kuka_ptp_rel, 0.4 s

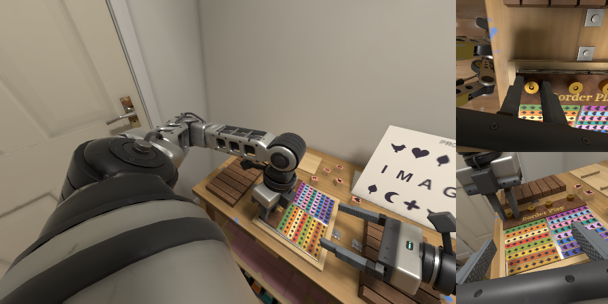R joints 61 31 -79 96 -54 41 -69, 392 82 85, -18 92 -34, 98 19 0, 110. L joints 53 59 -61 134 75 -100 166, 308 206 43, 0 0 -100, 99 10 0, 26. Torso joints 408. Base. Head 57 38. Camera 87 72 434, 43 66 -62, 84 -54 0

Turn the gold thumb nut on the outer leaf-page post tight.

L: PTP_REL {A1 0.02, A2 0.02, A3 0.00, A4 -0.02, A5 0.04, A6 0.05, A7 0.32}
L: GRIP(8.1)
